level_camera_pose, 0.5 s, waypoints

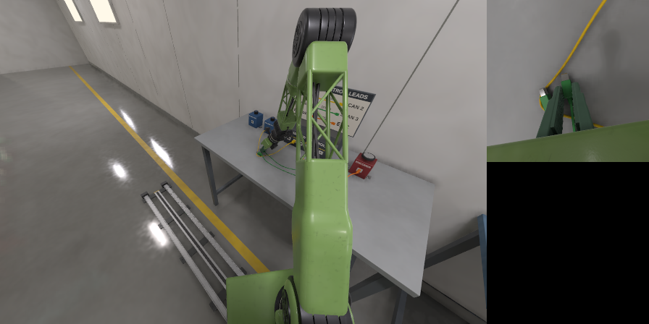R 125 646 848, -35 87 34, 77 6 63, 16. Base. Head -7 41. Camera 654, 0 66 75, 100 0 0
R531662462465587534577506563016 B500500500 E500500

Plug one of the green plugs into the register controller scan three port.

R531663462469588537577500563015
